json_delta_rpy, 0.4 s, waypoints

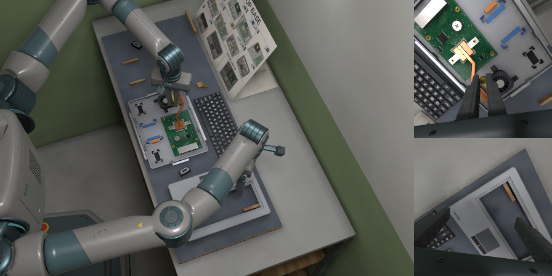R 746 51 971, 0 0 -100, -45 -89 0, 128. L 536 373 926, 0 1 -100, -95 31 1, 12. Base. Camera 525 -632 2510, 6 47 -88, 99 -11 1

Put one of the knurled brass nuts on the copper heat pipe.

{"right": {"position": {"x": 0.2, "y": -0.4, "z": -0.3}}, "left": {"position": {"x": -14.8, "y": -72.8, "z": -18.9}, "rotation": {"roll": -0.3, "pitch": -0.3, "yaw": 16.7}, "grip": 0.00}, "base": {"forward": 0.0, "left": 0.1, "turn_left": 0.0}}
